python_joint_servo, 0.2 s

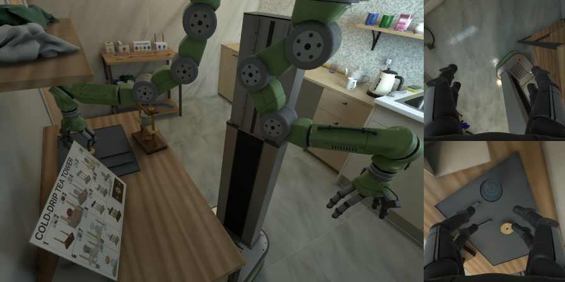R joints 44 17 30 46 142 114 148, 444 -547 159, -1 -1 -100, 66 -75 0, 66, tips 19 -41 147, 18 41 146, -18 41 146, -18 -41 147. L joints 96 -53 76 83 50 -135 87, 54 463 238, 0 0 -100, 67 -74 0, 126, tips 18 74 147, 18 -74 147, -18 -74 147, -18 74 147. Torso joints 845. Base. Camera 722 396 791, -65 -51 -57, -65 76 7
right.servo_j([0.760, 0.300, 0.521, 0.801, 2.476, 1.987, 2.576])
right.gripper.move(0.066)
right.move_thumb(0.019, -0.041, 0.147)
right.move_index(0.018, 0.041, 0.146)
right.move_middle(-0.018, 0.041, 0.146)
right.move_ring(-0.018, -0.041, 0.147)
left.servo_j([1.673, -0.920, 1.319, 1.456, 0.880, -2.358, 1.517])
left.gripper.move(0.126)
left.move_thumb(0.018, 0.074, 0.147)
left.move_index(0.018, -0.074, 0.147)
left.move_middle(-0.018, -0.074, 0.147)
left.move_ring(-0.018, 0.074, 0.147)
torso.move(0.845)
base.move(0.000, 0.000, 0.000)

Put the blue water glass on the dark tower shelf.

right.servo_j([0.712, 0.334, 0.451, 0.787, 2.524, 1.900, 2.661])
right.gripper.move(0.067)
right.move_thumb(0.019, -0.042, 0.147)
right.move_ring(-0.018, -0.040, 0.146)
left.servo_j([1.675, -0.920, 1.318, 1.457, 0.881, -2.358, 1.515])
